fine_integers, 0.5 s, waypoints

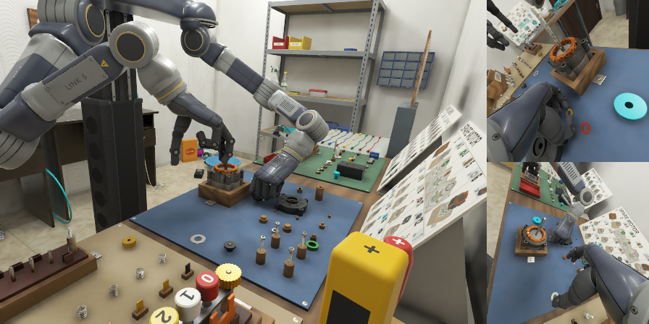R 407 -162 154, 0 0 -100, 58 81 0, 86, tips 15 -4 124, 23 97 126, 7 97 125, -10 40 66, -22 39 60. L 468 38 -3, -5 2 -100, 43 90 0, 5, tips 18 -31 107, 19 -59 109, 6 -43 75, -10 -40 66, -21 -39 60. Base. Camera 764 -585 332, -49 82 -32, 85 53 6
40746,-16164,15370,-9577,-29919,-8,8628,1514,-386,12421,2337,9747,12569,651,9737,12539,-999,3999,6571,-2159,3925,5965,46849,3783,-330,-6839,-30075,-127,509,1753,-3101,10739,1864,-5873,10885,649,-4346,7453,-987,-4026,6620,-2150,-3887,6005,0,0,0

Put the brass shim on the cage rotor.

40745,-16153,15428,-9577,-29919,-3,8629,1514,-561,12382,2381,9823,12571,653,9719,12540,-1001,4003,6586,-2120,3933,5915,46865,3800,395,-6840,-30073,-136,0,1749,-3479,10465,1909,-5325,10629,654,-4355,6964,-983,-4020,6133,-2018,-3942,5520,59,59,1
